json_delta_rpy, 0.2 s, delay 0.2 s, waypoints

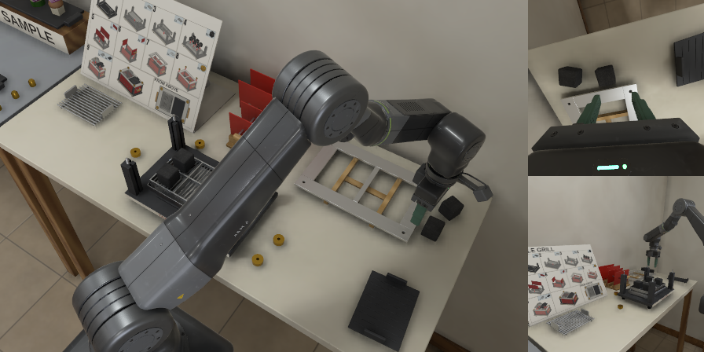R 634 -303 83, -1 1 -100, -99 13 1, 56. Base. Camera -95 -343 984, 53 33 -78, 55 -84 2

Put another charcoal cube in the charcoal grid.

{"arm": {"position": {"x": 14.9, "y": -34.5, "z": -12.1}, "rotation": {"roll": -0.1, "pitch": -0.5, "yaw": 7.2}}, "base": {"forward": -0.1, "left": 0.5, "turn_left": 0.0}}
